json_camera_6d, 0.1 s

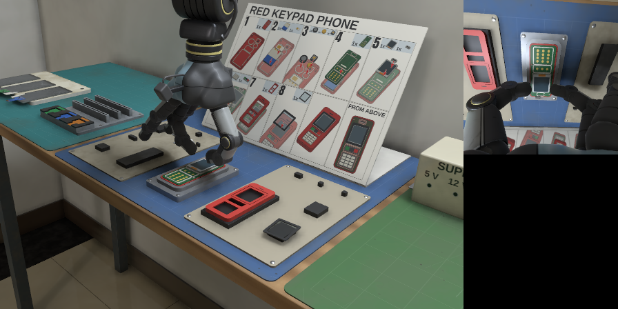R -54 3 854, -5 91 41, -73 -31 61, 31, tips 0 -29 157, 30 123 158, 0 26 160, -30 122 159. Camera 398, 3 -91 -41
{"arm": {"position": [-0.054, 0.003, 0.854], "rotation": [-0.680, 0.268, -0.682, -0.731, -0.311, 0.607], "gripper": 0.031, "thumb": [0.000, -0.029, 0.157], "index": [0.030, 0.123, 0.158], "middle": [0.000, 0.026, 0.160], "ring": [-0.030, 0.122, 0.159]}}

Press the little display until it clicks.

{"arm": {"position": [-0.053, 0.003, 0.860], "rotation": [-0.681, 0.288, -0.674, -0.732, -0.298, 0.613], "gripper": 0.023, "thumb": [0.000, -0.024, 0.158], "index": [0.030, 0.124, 0.157], "middle": [0.000, 0.022, 0.160], "ring": [-0.030, 0.125, 0.157]}}
